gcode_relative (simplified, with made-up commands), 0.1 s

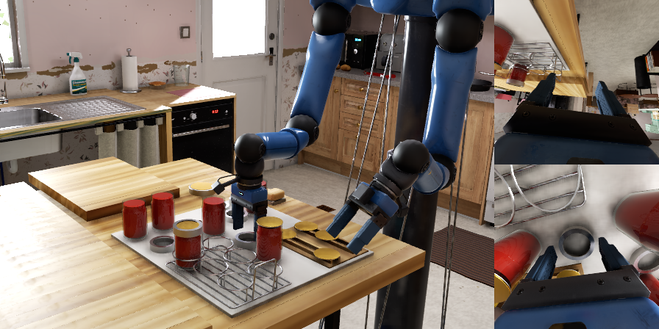R 557 -37 46, 0 0 -100, -5 -100 0, 80. L 583 301 152, 65 -21 -73, 32 95 0, 77. Base. Camera 1476 1027 669, -62 -72 -30, -76 65 1

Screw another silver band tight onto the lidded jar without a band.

T1 G91 G1 X0.1 Y0.0 Z-5.8
